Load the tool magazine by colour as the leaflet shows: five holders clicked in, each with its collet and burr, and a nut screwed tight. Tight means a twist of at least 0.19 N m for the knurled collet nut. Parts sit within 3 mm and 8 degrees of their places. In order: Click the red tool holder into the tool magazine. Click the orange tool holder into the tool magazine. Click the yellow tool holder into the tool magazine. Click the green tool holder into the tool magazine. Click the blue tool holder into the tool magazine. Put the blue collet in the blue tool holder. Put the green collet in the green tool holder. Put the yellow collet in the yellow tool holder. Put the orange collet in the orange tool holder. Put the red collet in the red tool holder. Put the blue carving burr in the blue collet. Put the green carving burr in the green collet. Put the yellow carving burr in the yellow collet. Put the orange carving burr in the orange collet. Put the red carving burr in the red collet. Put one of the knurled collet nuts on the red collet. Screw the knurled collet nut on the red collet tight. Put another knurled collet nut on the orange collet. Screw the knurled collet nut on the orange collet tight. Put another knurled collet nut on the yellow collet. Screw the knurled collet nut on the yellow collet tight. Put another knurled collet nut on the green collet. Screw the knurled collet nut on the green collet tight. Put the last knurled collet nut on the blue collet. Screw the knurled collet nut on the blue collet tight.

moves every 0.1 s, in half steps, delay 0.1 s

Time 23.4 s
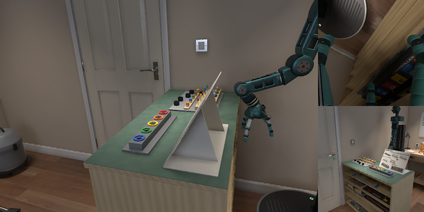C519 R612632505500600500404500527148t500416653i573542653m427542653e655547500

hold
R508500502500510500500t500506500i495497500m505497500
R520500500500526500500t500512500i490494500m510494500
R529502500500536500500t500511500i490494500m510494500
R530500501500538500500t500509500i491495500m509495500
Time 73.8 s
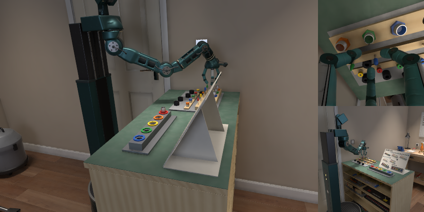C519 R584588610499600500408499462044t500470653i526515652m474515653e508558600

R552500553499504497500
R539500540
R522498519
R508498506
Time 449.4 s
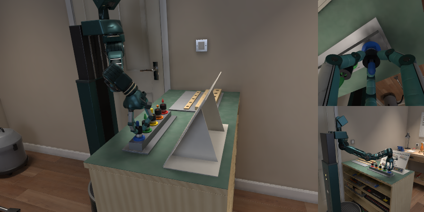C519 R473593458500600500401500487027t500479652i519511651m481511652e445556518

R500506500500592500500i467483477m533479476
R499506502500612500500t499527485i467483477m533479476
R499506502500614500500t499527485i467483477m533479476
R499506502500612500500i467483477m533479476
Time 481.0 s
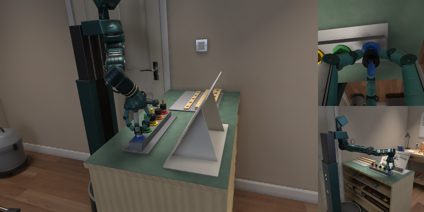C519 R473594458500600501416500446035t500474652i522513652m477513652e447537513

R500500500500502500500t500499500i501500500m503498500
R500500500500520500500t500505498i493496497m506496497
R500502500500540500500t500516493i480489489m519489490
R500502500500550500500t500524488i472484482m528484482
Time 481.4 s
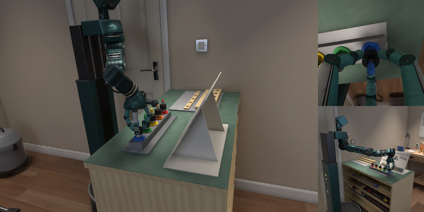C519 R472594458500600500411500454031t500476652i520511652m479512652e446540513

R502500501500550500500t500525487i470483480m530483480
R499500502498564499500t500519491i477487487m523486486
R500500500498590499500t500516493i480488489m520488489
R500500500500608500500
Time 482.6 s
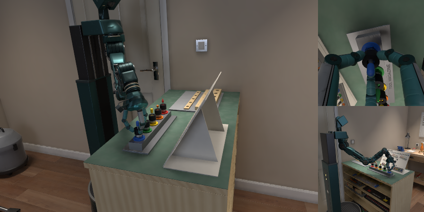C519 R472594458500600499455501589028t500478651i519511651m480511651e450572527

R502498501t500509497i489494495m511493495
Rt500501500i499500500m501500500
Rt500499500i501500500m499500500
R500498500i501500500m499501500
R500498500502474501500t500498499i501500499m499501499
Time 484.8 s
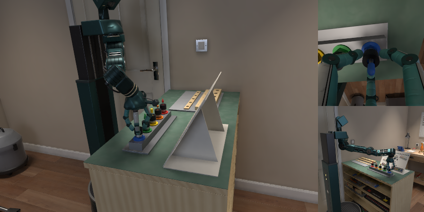C519 R473594458500600500416500445036t500474652i523513652m477513653e447537513

Rt500503500i496498500m501499500
R500502500500504500500t500508497i491495496m511494495
R500502500500520500500t500515493i481489490m520488489
R500502500500538500500i482490490
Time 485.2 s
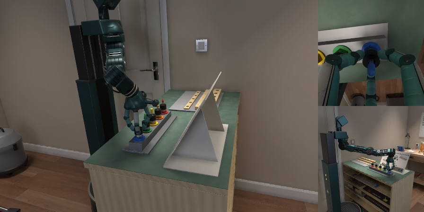C519 R473594458500600500415500448030t500477652i520512652m479512653e447538513

R500500500500548500500
R500500500500552500500t500515493i481489490m520488489
R500500500498566499500t500512494i485491492m517490491
R500500500498590499500
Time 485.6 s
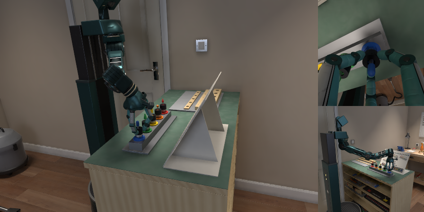C519 R473594458500600501402500481029t500478652i520511651m480512652e445552516

R500500500500606500500
R500500500500612500500t500516493i481489490m521488489
R500500500500614500500t500519491i477487486m525486485
R502500501500616500500t500522489i474485483m528484482
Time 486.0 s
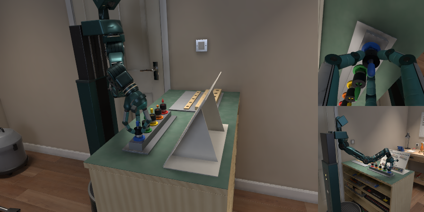C519 R472594458500600500416500555029t500478652i520511651m480511652e446567523

R502500501500590500500t500521489i474485484
R502498501497544501500m527484483
hold
R502498501500500500500t500515493i481489490m520488489
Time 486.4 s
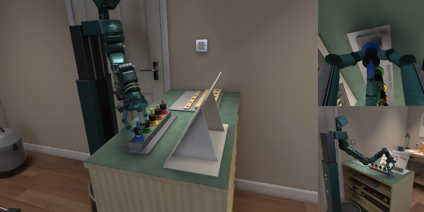C519 R472594458500600499454501589028t500478651i519511651m480511652e450572527

Rt500514494i483490491m519489490
hold
Rt500507497i491495496m510494496
Rt500501500i499500500m501500500
R500498500t500499500i501500500m499500500
R500496500t500499500i501500500m499501500
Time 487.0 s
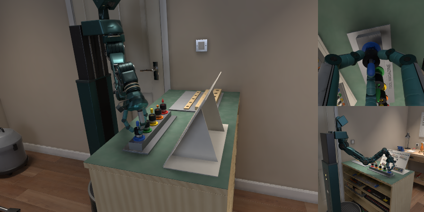C519 R473594458501600500454501589031t500477652i521512652m479512652e450572527

R500498500500476500500t500498499i501501499m499501499
R499498502502432501500t500498499i501501499m498501499
R499500502502398501500t500498500i501501500
R498500499500388500500i501501500
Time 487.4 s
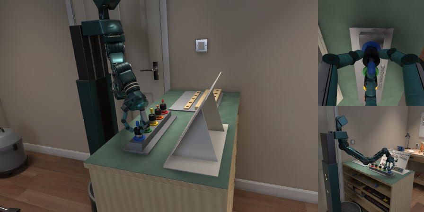C519 R473594458500600500428499570035t500474651i523513651m477513652e449571526

R499500497499386497500t500498501m498501501
R500500500501386498500i501501501
R500498500501400498500t500498501i501501501
R500498500501422498500t500498500
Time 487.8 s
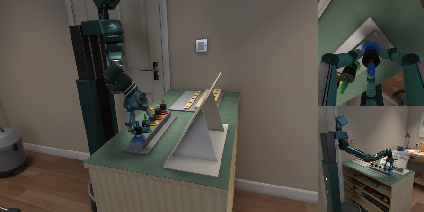C519 R473594458500600500400500495039t500472652i524514652m476514652e445560519

R500500500500440500500
R501500498500446500500
R500498500500454500500
R499498502500474500500
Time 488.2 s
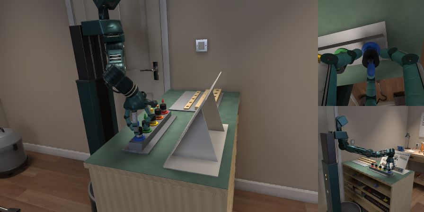C519 R473594458500600500413500452041t500471652i525514652m475514653e446544514

Ri501500500
hold
hold
R500502500t500503500i496498500m504498500
Rt500504500
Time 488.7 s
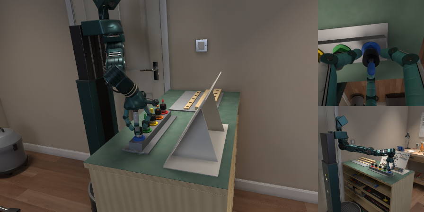C519 R472594458500600500416500446041t500471652i525515652m475514653e446538513

R500502500t500504500i496497500m505497500
Rt500504500i496497500m504498500
Rt500502500i499499500m501499500
R503502499500502500500t500508497i489493495m512493494
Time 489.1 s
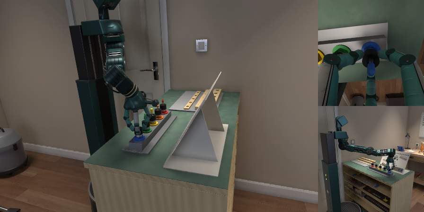C519 R472594458500600500416500446033t500475653i521512653m479512653e446538513

R501502498500520500500t500516492i479488488m521488487
R500502500500538500500m522487488
R502500501498548499500t500516492i479488488m523487487
R502500501500550500500t500519491i476486485m526485484
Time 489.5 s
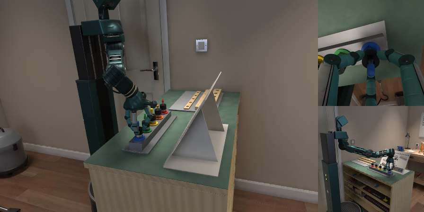C519 R472594458500600500408500462029t500477651i519511652m480511652e446545514

R502500501500562500500t500517492i478488487m524486486
R500500500500586500500t500516493i479488488m523487487
R500500500498606499500m522487488
R502500501498614499500t500518491i477487486m525485485
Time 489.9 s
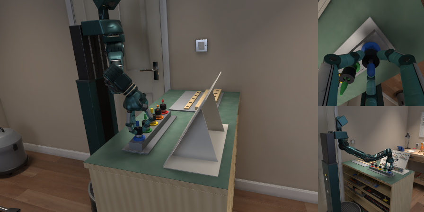C519 R472594458500600500401500514029t500477651i519511651m480511652e445560519

R502500501500614500500t500521490i474485484m528484482
R502500501500614500500t500523489i471484481m530482480
R503500499500594500500
R503498499499550502500
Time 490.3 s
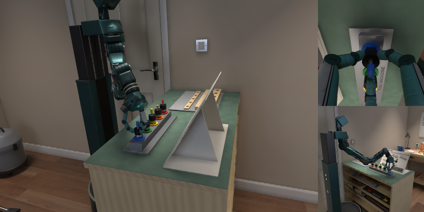C519 R472594458501600500443500582028t500478651i519511651m481511652e448571526

R503498499499514502500t500521489i472484482m529483481
hold
hold
Rt500512495i484491492m517490492
Rt500501500i498499500m502499500
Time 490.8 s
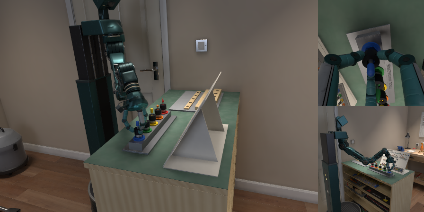C519 R472594458500600500455500589028t500478651i519511651m481511652e450572527

R500496500t500499500i501500500m499500500
R500496500500492500500t500499500i501500500m499501500
R500498500502454501500t500499499i501500499m499501499
R500500500502410501500t500498499i501501499m499501499
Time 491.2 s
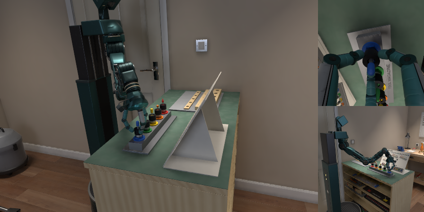C519 R473594458500600500450500586033t500475652i522513653m478513653e450572527

R500500500500390500500t500497499
R500500500501386498500t500499500
R498500499501386498500i501501500m498501500
R500498500501390498500t500500501i502501500
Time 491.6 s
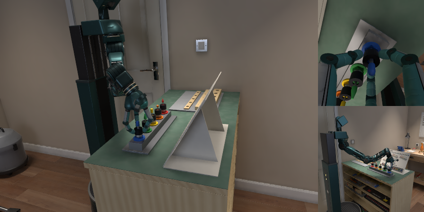C519 R473594458500600500403500525036t500473651i523513652m477513652e446565522

R500498500501410498500t500498501i502501501m498501501
R500498500501434498500
R500500500500446500500
R501500498500450500500
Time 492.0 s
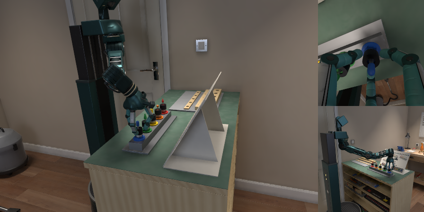C519 R473594458500600500406500465040t500472652i525514652m475514653e445551516

R500500500500462500500
R499498502500482500500t500499501
hold
hold
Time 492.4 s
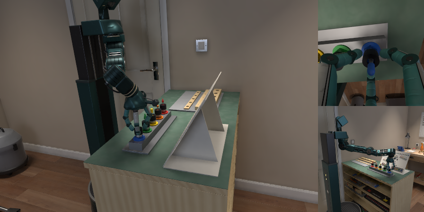C519 R473594458500600500416500445041t500471653i525514653m475514653e446537513

Rt500501500m501499500
R500502500t500506500i496497500m505497500
R500504500
Rt500506500i495497500m505497500
Rt500501500i495497500m501499500
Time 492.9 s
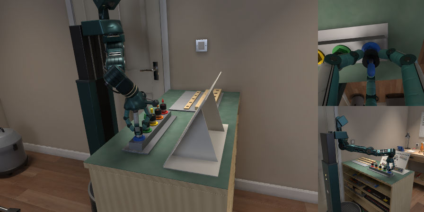C519 R473594458500600500416500446033t500475653i522513653m478512653e446537513

Rt500506498i494496498m507496497
R500502500500504500500t500517492i481489489m520488489
R500502500500520500500t500521490i477487486m525486486
R500500500500538500500t500519491i479488488m523487487
R500500500500548500500i479488487m524486486
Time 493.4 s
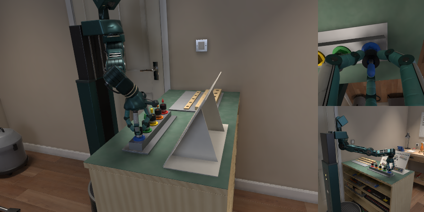C519 R473594458500600500413500451029t500477652i519511652m480512652e446542514

R500500500500550500500t500519491i478488487
R500500500500560500500
R500500500500586500500
R499500502499606502500
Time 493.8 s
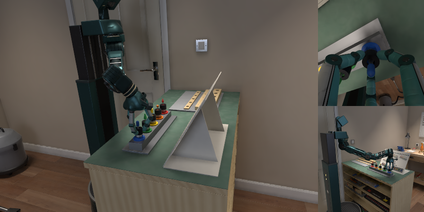C519 R473594458500600501401500487029t500477652i519511652m480512652e445555517

R501500503497614501500t500521490i477487486m526485484
R502500501498614499500t500524488i473485483m529483481
R502500501500614500500t500526486i471483480m532481478
R502500501500592500500t500527486i469482479m533480477
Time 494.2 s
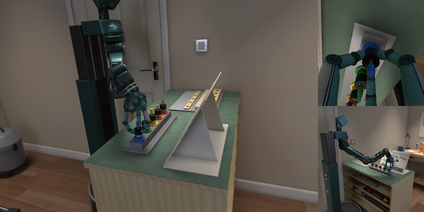C519 R472595458500600500421500562028t500478652i519511652m480512652e447570525

R502500501498550499500t500525486m532481478
Ri469483479m531481478
hold
hold
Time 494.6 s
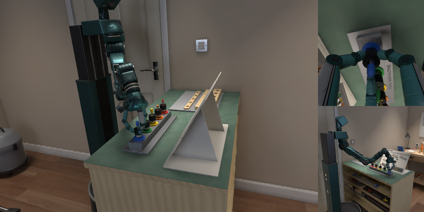C519 R472595458501600499453501588027t500479652i519511652m481511652e450573528

hold
hold
R502498501
R502498501502504501500
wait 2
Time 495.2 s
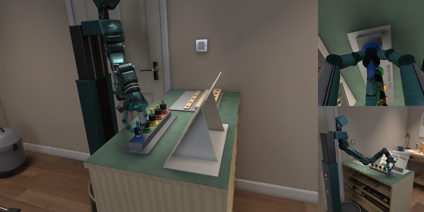C519 R473595458500600500453500588027t500479652i519511652m481511652e450572527

R501496503t500520490i474486484m526485484
R501494503t500508497i489494496m511494496
R501492503t500499500i500500501m499500500
R501488503t500499500i501500500
R502468501498498499500t500499499i501500499m499501499
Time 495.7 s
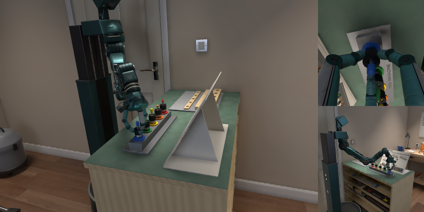C519 R473594458500600500454500589030t500477652i520512653m480512653e450572527

R500448500500494500500t500499499i501500498m498501499
R499434502500494500500t500496500i503502499m496503500
R497430505500492500500t500489500i509505500m491505500
R494420517500488500500t500490501m491505501
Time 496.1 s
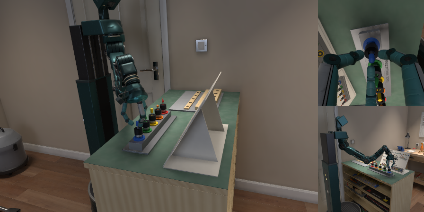C519 R473585458501600500451500587034t500475652i522513652m478513652e451567524

R490414531500484500500
R488424534500484500500t500497500i503502500
R492440527502486501500
R495468515502492501500t500499500
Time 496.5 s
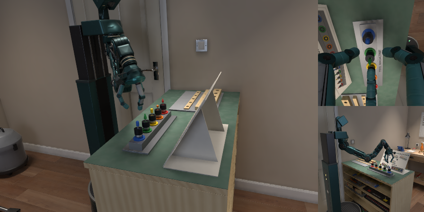C519 R471568463501600499442501582053t500465653i530517652m469518653e450560520

hold
hold
hold
hold
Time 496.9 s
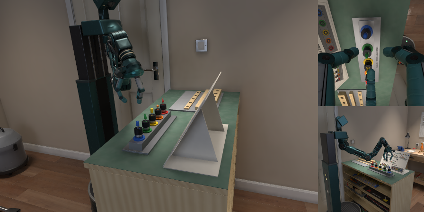C519 R471564465500600500439500580055t500464652i531518652m469518653e450558519

hold
hold
hold
hold
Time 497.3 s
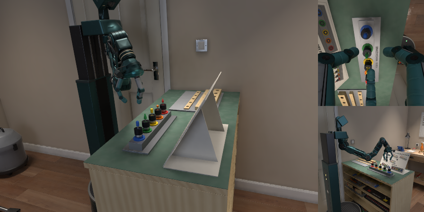C519 R471564465500600500439500580055t500464652i531518652m469518653e450558519

hold
hold
hold
hold
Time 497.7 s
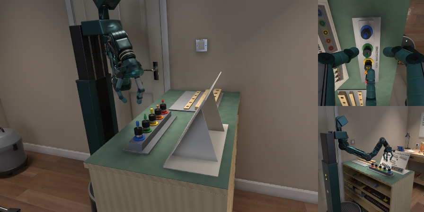C519 R471564465500600500439500580055t500464652i531518652m469518653e450558519

done
